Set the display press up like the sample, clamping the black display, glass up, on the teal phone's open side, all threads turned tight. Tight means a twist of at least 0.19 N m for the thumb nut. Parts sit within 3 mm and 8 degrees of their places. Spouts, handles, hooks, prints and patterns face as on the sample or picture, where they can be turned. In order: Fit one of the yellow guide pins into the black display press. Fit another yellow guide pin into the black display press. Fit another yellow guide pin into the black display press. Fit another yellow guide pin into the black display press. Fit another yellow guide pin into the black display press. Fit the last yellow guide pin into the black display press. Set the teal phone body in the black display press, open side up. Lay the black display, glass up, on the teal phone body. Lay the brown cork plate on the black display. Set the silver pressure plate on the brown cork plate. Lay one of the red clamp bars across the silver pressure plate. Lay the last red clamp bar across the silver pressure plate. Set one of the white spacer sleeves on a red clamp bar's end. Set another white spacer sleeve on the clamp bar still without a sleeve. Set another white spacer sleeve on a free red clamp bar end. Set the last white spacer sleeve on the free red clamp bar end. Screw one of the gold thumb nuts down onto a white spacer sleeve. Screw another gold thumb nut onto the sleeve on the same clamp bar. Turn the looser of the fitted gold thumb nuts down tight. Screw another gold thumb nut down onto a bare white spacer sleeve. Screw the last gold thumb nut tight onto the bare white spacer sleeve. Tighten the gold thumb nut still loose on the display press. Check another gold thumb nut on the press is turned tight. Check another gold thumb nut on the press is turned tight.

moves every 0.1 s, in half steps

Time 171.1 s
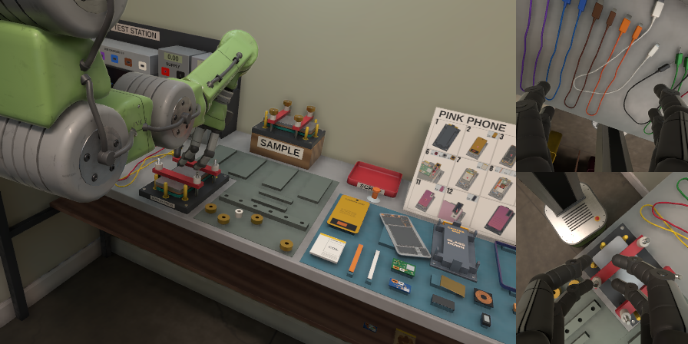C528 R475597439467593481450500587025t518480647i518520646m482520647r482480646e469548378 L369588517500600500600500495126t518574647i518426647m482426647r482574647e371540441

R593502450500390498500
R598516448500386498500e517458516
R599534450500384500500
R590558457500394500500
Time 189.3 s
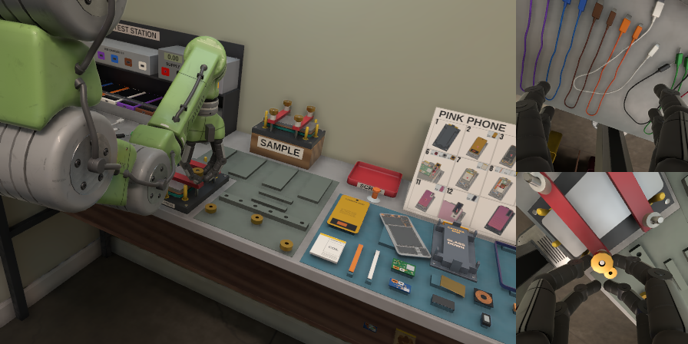C528 R480604436500600500589500545021t518482647i518519647m482510644r482490644e463570367 L369588517500600500600500495126t518574647i518426647m482426647r482574647e371539441

Rt500504498i499495498m500505501r500495501
Rt500503499i500496499
R503498497500496500500t500501500i500498500m500499500r500501500
R503496497500492500500t500499500i500500501
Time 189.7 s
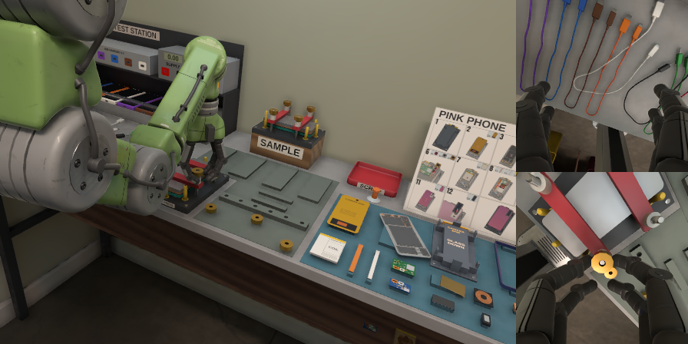C528 R480604436500600500589500546022t518482647i518520647m482515645r482486645e463569367 L369588517500600500600500495126t518574647i518426647m482426647r482574647e371539441

R503498497500490500500t500499500i500501500
R504498499500484498500t500498500i500502500m500501500r500499500
R509498502500446498500t500498500i500503499m500502500r500498500
R512498507500406500500t500495499i500506499m500507500r500493500
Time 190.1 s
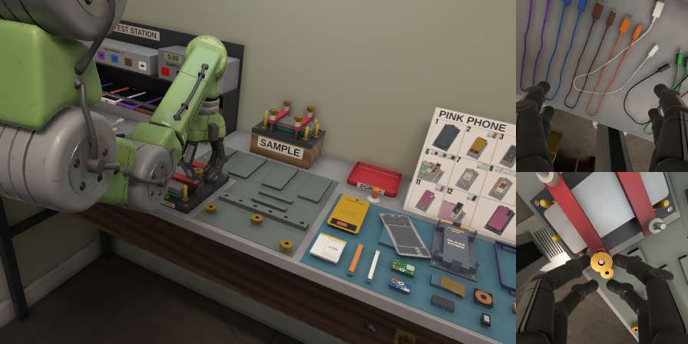C528 R481604437501600500578500562027t518479648i518522647m482514645r482487645e463568367 L369588517500600500600500495126t518574647i518426647m482426647r482574647e371539441

R511500512500386502500i500504500m500508501r500491501
R508498515502382500500i500502500m500508501r500492501
R504498516502380500500t500499500m500506501r500494501
R500498516500380500500i500499500
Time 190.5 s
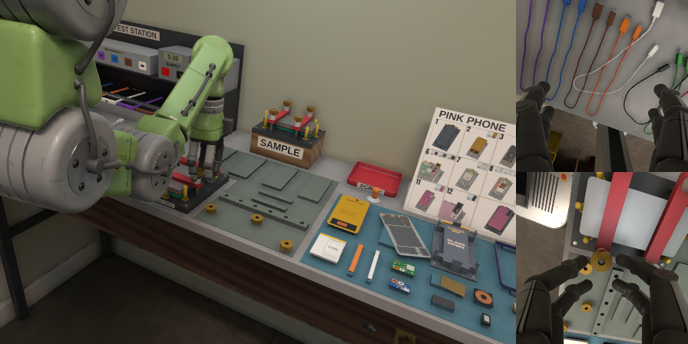C528 R483604440500600500506500600034t518475647i518525647m482522646r482478646e464565369 L369588517500600500600500495126t518574647i518426647m482426647r482574647e371539441

R496498516500380500500t500501500
R493498514500380500500
R490498511500382500500
R488498509500382500500
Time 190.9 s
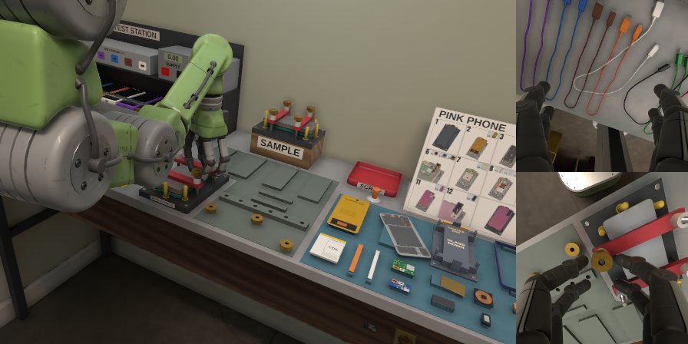C528 R482604444500600500428501569033t518476647i518525647m482524646r482477646e463560371 L369588517500600500600500495126t518574647i518426647m482426647r482574647e371539441

R485500506500382502500
R482500502502382501500
R481498499502382500500
R482498494500380500500
